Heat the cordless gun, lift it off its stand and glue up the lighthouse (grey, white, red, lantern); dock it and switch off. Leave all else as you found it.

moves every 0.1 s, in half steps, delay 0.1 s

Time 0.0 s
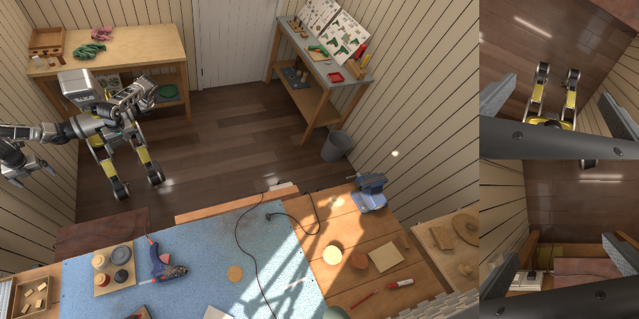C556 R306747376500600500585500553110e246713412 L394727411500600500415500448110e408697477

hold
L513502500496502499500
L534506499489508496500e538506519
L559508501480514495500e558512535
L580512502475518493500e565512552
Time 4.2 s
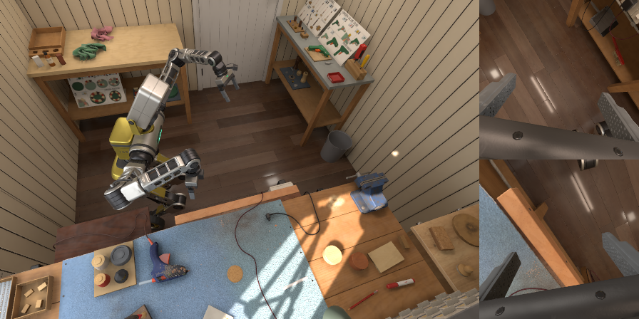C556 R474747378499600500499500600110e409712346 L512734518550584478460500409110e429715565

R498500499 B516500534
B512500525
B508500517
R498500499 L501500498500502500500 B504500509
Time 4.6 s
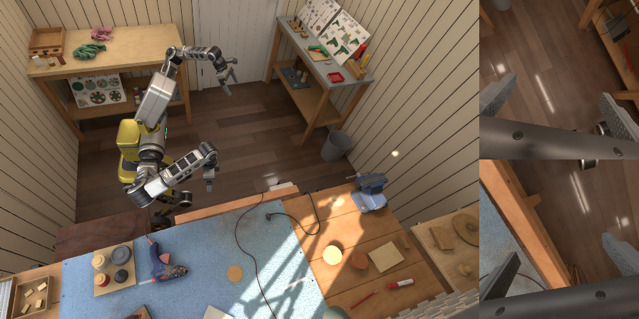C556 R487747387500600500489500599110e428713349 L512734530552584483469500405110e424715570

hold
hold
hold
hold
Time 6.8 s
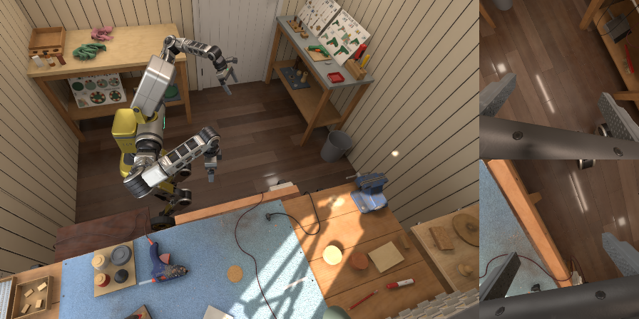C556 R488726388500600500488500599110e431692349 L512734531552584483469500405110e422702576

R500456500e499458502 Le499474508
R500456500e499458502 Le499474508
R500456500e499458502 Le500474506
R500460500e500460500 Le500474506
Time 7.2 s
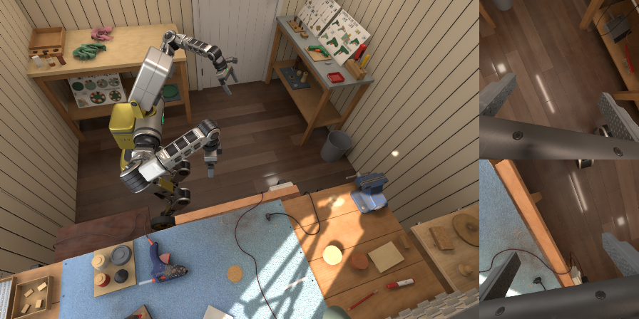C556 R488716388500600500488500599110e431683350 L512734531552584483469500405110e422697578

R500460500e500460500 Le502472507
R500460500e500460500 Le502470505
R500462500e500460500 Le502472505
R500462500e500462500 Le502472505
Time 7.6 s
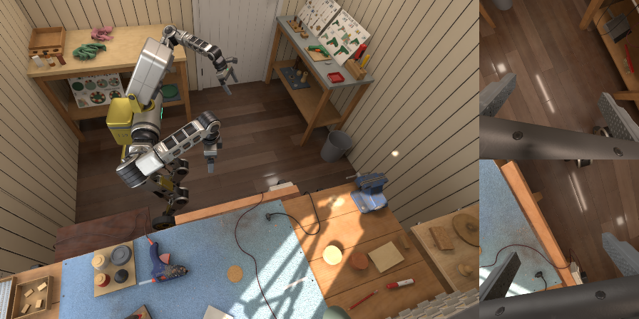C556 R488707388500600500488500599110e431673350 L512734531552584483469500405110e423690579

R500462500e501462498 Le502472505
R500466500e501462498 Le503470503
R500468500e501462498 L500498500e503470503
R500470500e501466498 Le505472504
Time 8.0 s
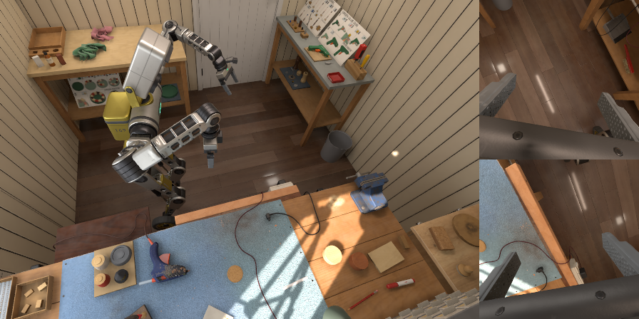C556 R488699388500600500488500599110e431665350 L512734531552584483469500405110e423684580

R500474500e501470498 Le504476501
R500476500e500476500 Le504482501
R500478500e500480500 Le504486501
R500482500e500484500
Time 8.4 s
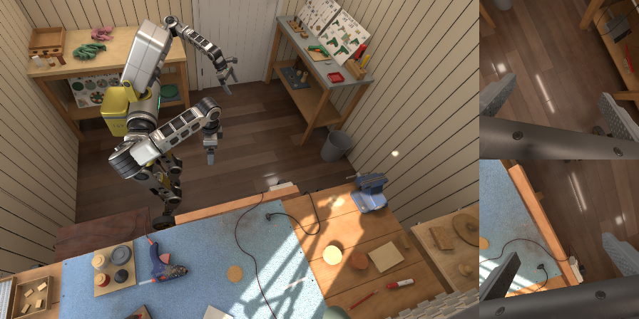C556 R488693388500600500488500599110e431658349 L512734531552584483469500405110e424678581

R500488500e500486500
R500490500 L500498500
hold
hold
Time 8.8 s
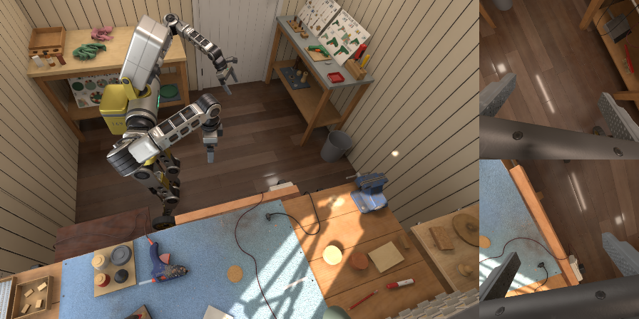C556 R488690388500600500488500599110e431655349 L512734531552584483469500405110e425676581

R500498500
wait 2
L500500500
B501500497
B505500489
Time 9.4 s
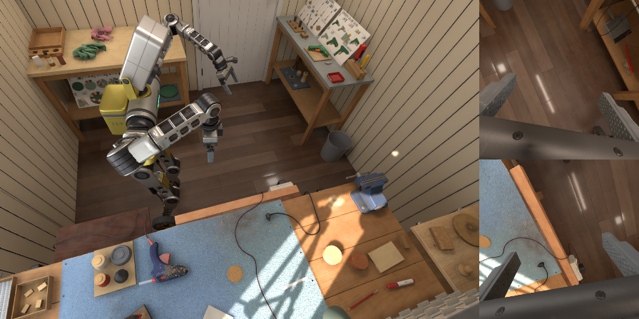C556 R488689388500600500488500599110e431655349 L512734530552584483468500405110e425676581

B510500479
B515500470
L503500499 B519499461
R501500498 B523499452
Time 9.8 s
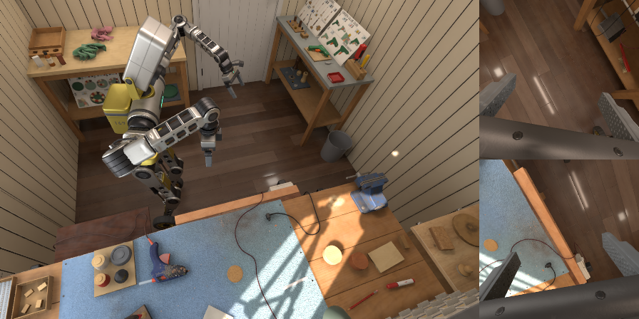C556 R488689382500600500496500600110e428655348 L522734522550584479462500408110e436676579

L501500496 B526499445
R501500498 B529498438
B532498433
R499500497 B535498428
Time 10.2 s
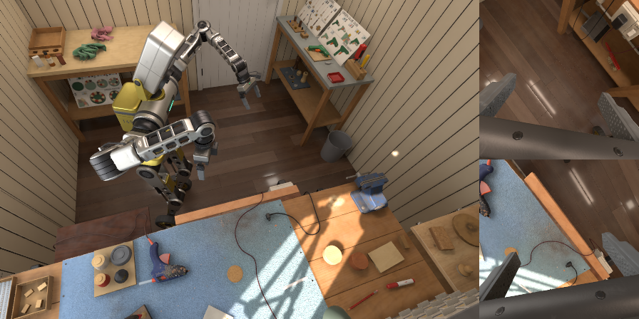C556 R485689367500600500514500599110e421655344 L543734499546584470446500416110e467676571

B536497425
B537497423
B537497422
B537497421
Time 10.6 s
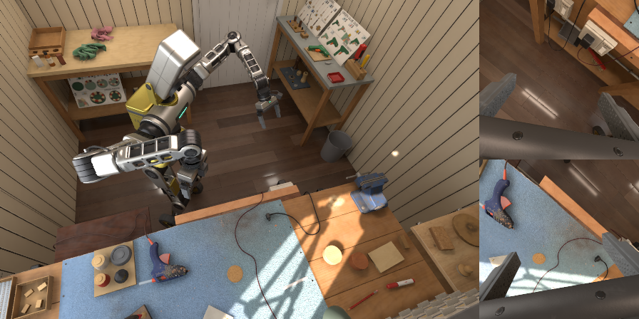C556 R477689348500600500536500593110e410655342 L565734463537584461428500431110e507676551

B537498423
B535498426
B533498430
B531498435
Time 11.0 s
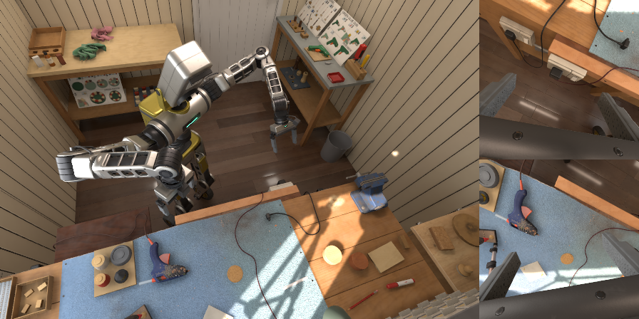C556 R465689332500600500557500582110e398655342 L578734423527584453413500450110e543676522

B529498441
B525499448
B521499455
B517499464
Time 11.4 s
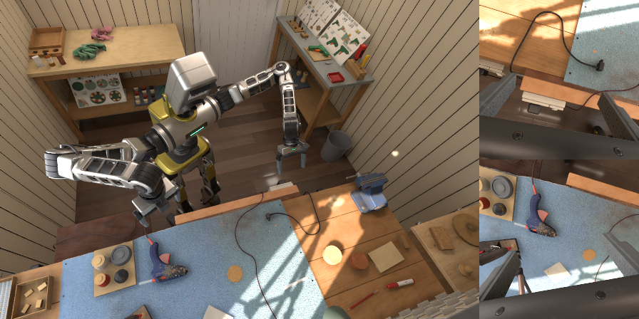C556 R453689321500600500572500570110e388655344 L581734389518584449405500467110e568676488

R501500503 L499498502 B513500473
R502500501 B508500483
L502500505 B503500492
R499498502
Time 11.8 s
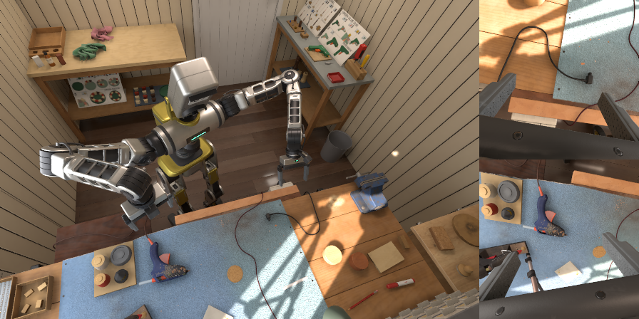C556 R449689319500600500576500565110e385655345 L581734379515584448404500473110e574676479

hold
hold
hold
hold
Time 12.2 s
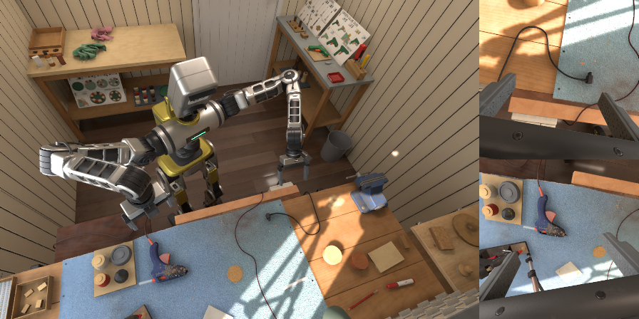C556 R449689319500600500576500565110e385655345 L581734379515584448404500473110e574677480

R500500500
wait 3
R496500499500502500500
R491500495500504500500
R486502491498508499500
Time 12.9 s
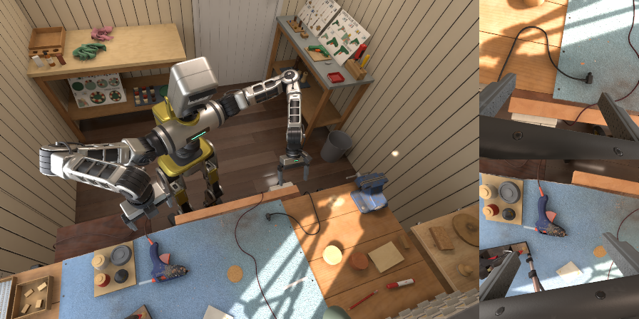C556 R448689318500600500577500564110e385655345 L581734379515584448404500473110e574677479

R481504487496512499500e485506507
R474504485497516497500e480506510
R466504482497518497500e475510510
R463508479497520497500e473514510
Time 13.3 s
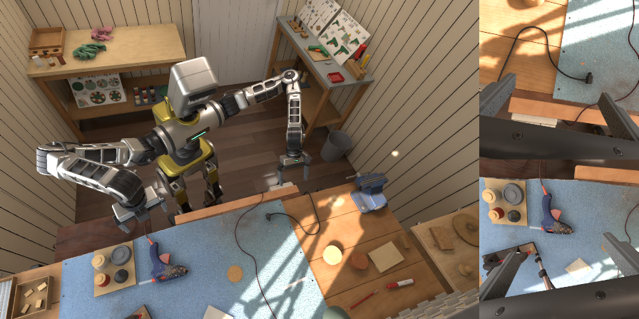C556 R443690316501600498583500556110e382657347 L581734379515584448404500473110e574676479

R457512477497524497500e471518511
R453514477499526497500e468522512
R451518477499528497500e469526510
R451524477499530497500e466530512
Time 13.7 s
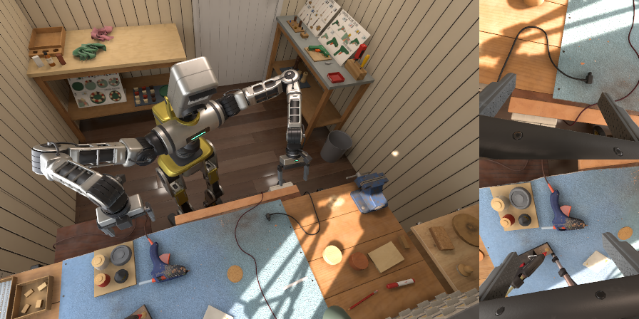C556 R434693311503600496592498540110e375661349 L581734379515584448404500473110e574676479

R449530476499530496500e466534512
R450534479499530496500e465540509
R454540480501530496500e469544504
R460546480504530495500e472546503
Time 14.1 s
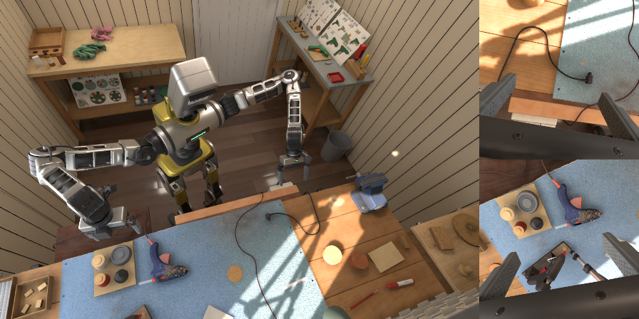C556 R421701305506600495599494514110e366672351 L581734379515584447404500473110e574677479

R466550482504528495500e477548500
R474554485503526497500e482548496
R482558485505524498500e486552491
R492558487505522498500e493554485
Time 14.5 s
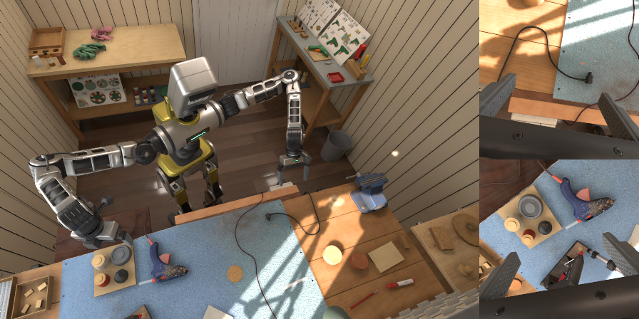C556 R415712302509600496599491496110e362680351 L581734379515584448404500473110e574677479

R502558488504520499500e498552482
R513556487502518501500e503548480
R521552488502516501500e509546475
R529548489501512503500e514542471
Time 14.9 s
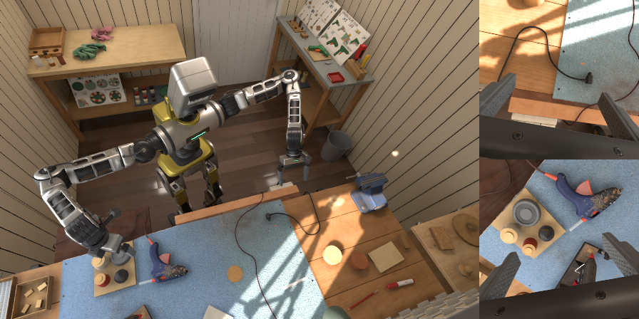C556 R417724299510600497598490481110e361691348 L581734379515584448404500473110e574677479

R535544491499510504500e519534469
R539538490496508505500e522526467
R542530489494506506500e528520467
R542522489491506507500e530516468
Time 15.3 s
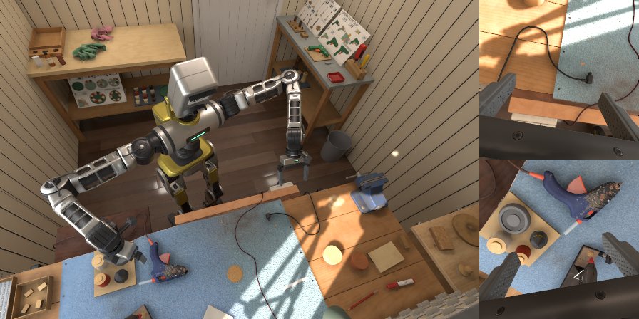C556 R425734297506600495596493474110e365699341 L581734379515584448404500473110e574677479

R542516489489504509500e532512469
R542510489487504508500e531500471 Le498496499
R540506488487504508500e532494475
R541498485482504511500e535486472 Le498498499
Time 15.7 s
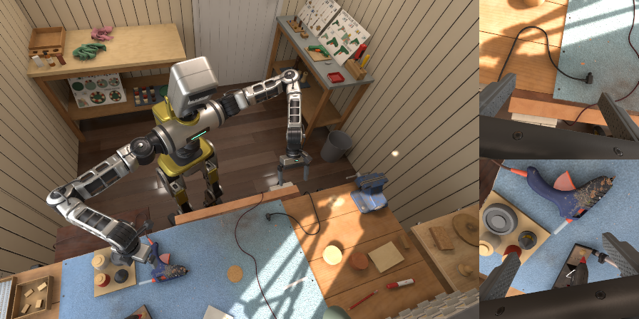C556 R433737294499599488596497471110e371702334 L581734379515584448404500473110e574676479

R534494486482504511500e533482478
R526490486482504509500e527480484
R522488486480504508500e522480486
R519486488480504508500e521478488
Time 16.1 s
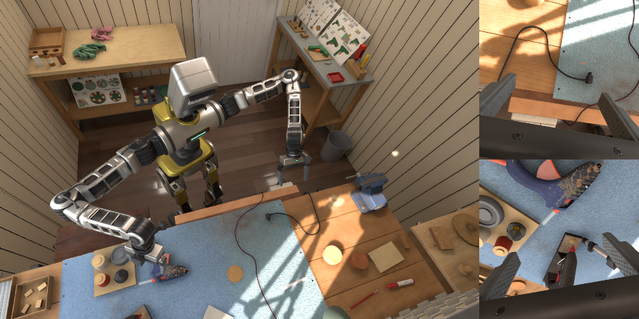C556 R441735291491596474595500468110e378698329 L581734379515584448404500473110e573676479

R517484487483504507500e520476490
R513482486483504507500e515478493
R508482488483504505500e512480496
R508484490485502506500e510480497
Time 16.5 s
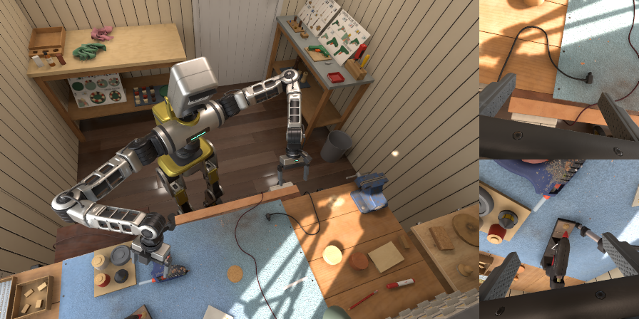C556 R444732288484591461594501465110e383693326 L581734379515584448404500473110e573676479

R505486491486502504500e509480499
R503488492489502502500e506484500
R503488492491502501500e506486500
R502492494495502502500
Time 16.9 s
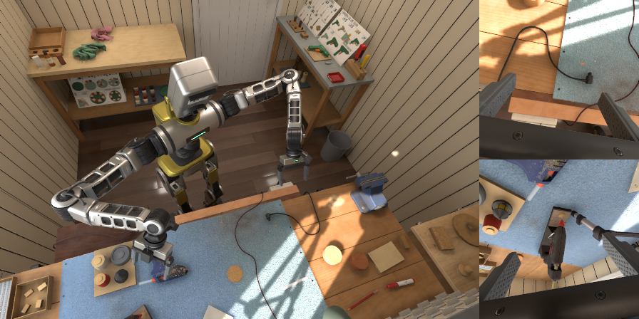C556 R445729286481586453593500463110e385689326 L581734379515584448404500473110e573676479

hold
R500498500497500501500
hold
R500500500
